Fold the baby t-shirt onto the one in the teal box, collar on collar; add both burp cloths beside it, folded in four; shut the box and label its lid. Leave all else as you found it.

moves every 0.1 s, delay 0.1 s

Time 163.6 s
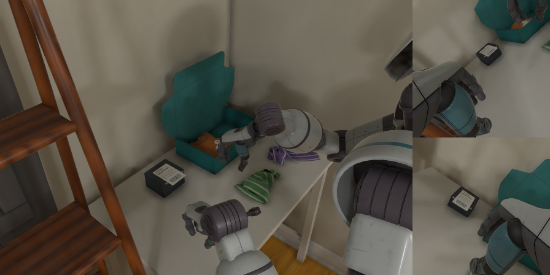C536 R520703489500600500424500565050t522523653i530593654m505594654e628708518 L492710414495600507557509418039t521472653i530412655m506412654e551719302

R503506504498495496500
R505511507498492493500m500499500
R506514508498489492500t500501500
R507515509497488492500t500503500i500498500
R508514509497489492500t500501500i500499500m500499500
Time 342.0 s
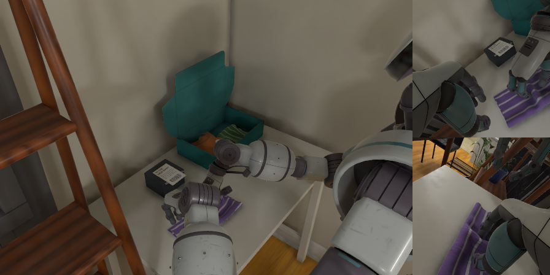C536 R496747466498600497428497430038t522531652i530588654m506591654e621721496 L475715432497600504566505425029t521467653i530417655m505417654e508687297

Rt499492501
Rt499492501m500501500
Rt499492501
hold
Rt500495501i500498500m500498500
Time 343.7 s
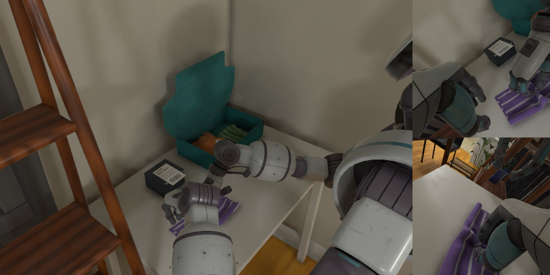C536 R496747466498600497428496430015t523544650i530577653m506582653e622721496 L475715432497600504566505425029t521467653i530417655m505417654e508687297

Rt499488503i500508502m500503501
Rt499489502
Rt499490502i500502500
Rt500491501m500501500
Rt500491501
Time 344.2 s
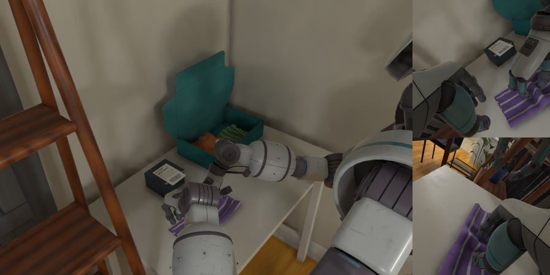C536 R496747466498600497428496430031t521534653i530585655m506585654e621721496 L475716432497600504566505425029t521467653i530417655m505417654e508687297

Rt500494501i500498500m500499500
Rt500503500
Rt501511498i500494499m500497499
Rt502517496i500491497m500495498
Rt502521495i500488497m500493498
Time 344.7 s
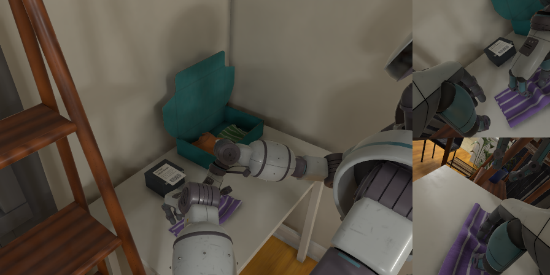C536 R496747466498600498428497430029t521534653i530582654m506584654e621721496 L475716432497600504566505425029t521467653i530417655m505417654e508687298

hold
Rt500506498
Rt500499501i500499500m500498500
Rt499496502i500501501m500499501
Rt500497502
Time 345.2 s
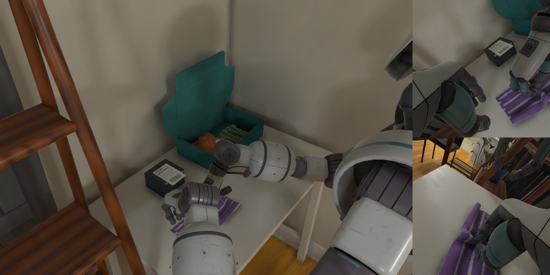C536 R496748466498600497428496430003t523551649i530572652m506576652e622721496 L475715432497600504566505425029t521467653i530417655m505417654e508687297

Ri500500501m500499500
Rt500500501i500499500m500498500
Rt500501500i500498500
Rt500503499i500497499m500497500
Rt501508497i500494498m500496499
Rt501510497i499492498m500496499
Rt501512496i499491497m500496499
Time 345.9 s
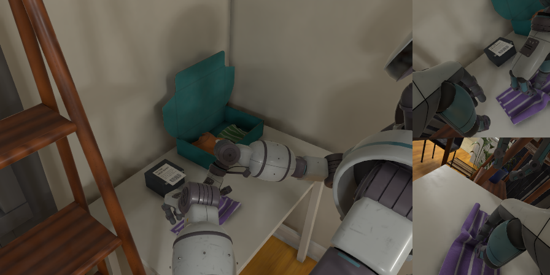C536 R496748466498600497428496430001t523551650i530571653m506573653e622721496 L475716433497600504566505425029t521467653i530417655m505417654e508687298

Rt501513496i500490497m500496499
Rt501514495i500489496m501496499
Rm501495499
Rt501515495i499488496
Rm500495498
Rt501515494i500487496m500495498
Rt501516494i500486495
Rm500494498
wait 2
Ri499486495
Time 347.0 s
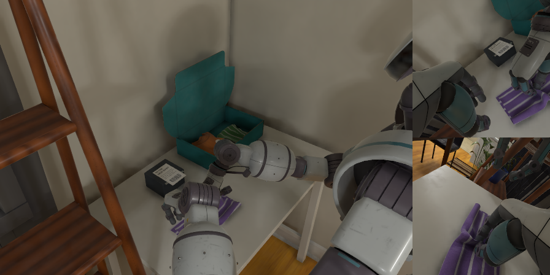C536 R496747466498600497428496430000t522551651i529571654m506569653e621721496 L475715432497600504566505425029t521467653i530417655m505417654e508687297

hold
Rt501517494
Ri500485495
R500501500
Rt502518493m501494498
R500499500i499485494
R500497500
R500494500i500484494
R500490500m500494497
R500488500
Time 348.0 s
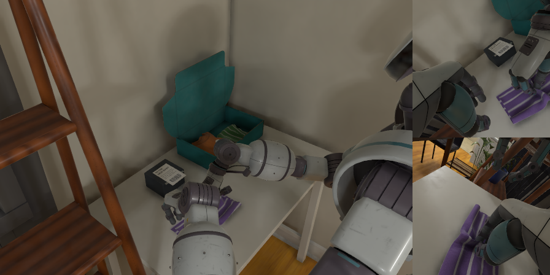C536 R496746466498600497428496430000t522551652i529571655m507568654e621721496 L475716433497600504566505425029t521467653i530417655m505417654e508687298

R500486500
R500485500
R500484500
R500486500
R500489500t501519492
